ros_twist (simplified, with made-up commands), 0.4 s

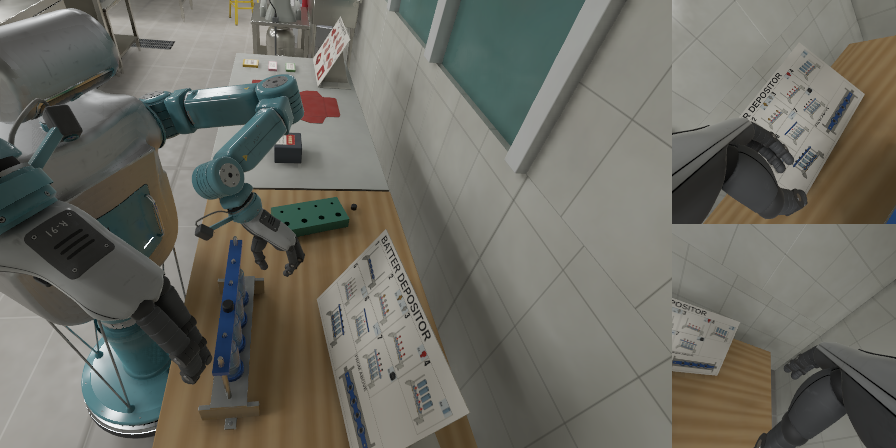R 553 -249 542, 0 0 -100, 100 0 0, 96, tips 15 -12 123, 21 106 124, 4 106 125. L 499 68 264, 0 0 -100, -95 -31 0, 33, tips 16 -23 125, 23 -71 125, 6 -71 125. Base. Camera 750 -346 856, -23 69 -69, 91 41 11

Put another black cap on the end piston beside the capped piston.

right_twist: {linear: {x: 0.000, y: 0.000, z: 0.000}, angular: {x: 0.00, y: 0.00, z: 0.00}}
right_gripper: {position: 0.096}
right_thumb: {thumb_x: 0.000, thumb_y: 0.000, thumb_z: 0.000}
right_index: {index_x: 0.000, index_y: 0.000, index_z: 0.000}
right_middle: {middle_x: 0.000, middle_y: 0.000, middle_z: 0.000}
left_twist: {linear: {x: 0.054, y: 0.232, z: -0.044}, angular: {x: 0.00, y: 0.00, z: -0.16}}
left_gripper: {position: 0.033}
left_thumb: {thumb_x: 0.000, thumb_y: 0.000, thumb_z: 0.000}
left_index: {index_x: 0.000, index_y: 0.000, index_z: 0.000}
left_middle: {middle_x: 0.000, middle_y: 0.000, middle_z: 0.000}
cmd_vel: {linear: {x: 0.000, y: 0.000}, angular: {z: 0.000}}
